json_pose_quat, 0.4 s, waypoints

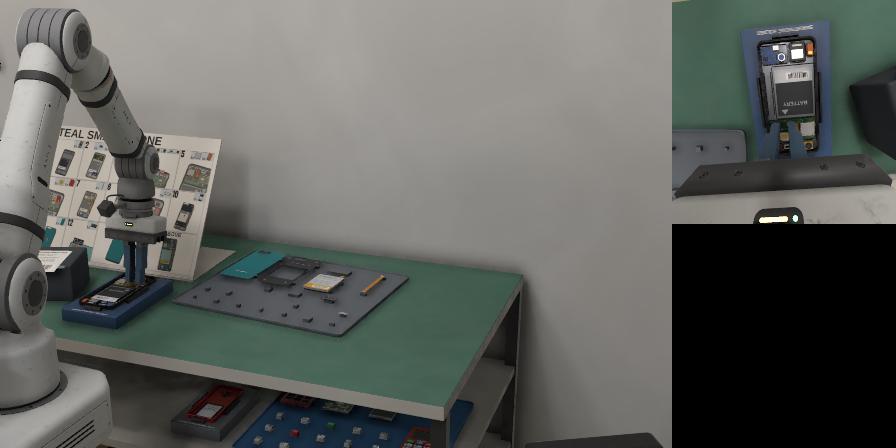R 508 89 849, -16 -1 -99, -3 100 0, 12. Base. Camera -952 -996 1539, 87 39 -31, 41 -91 -1
{"arm": {"position": [0.508, 0.089, 0.849], "rotation": [0.078, 0.016, -0.997, 0.002], "gripper": 0.012}, "base": [0.000, 0.000, 0.000]}

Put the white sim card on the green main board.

{"arm": {"position": [0.507, 0.088, 0.847], "rotation": [0.100, 0.024, -0.995, -0.001], "gripper": 0.011}}
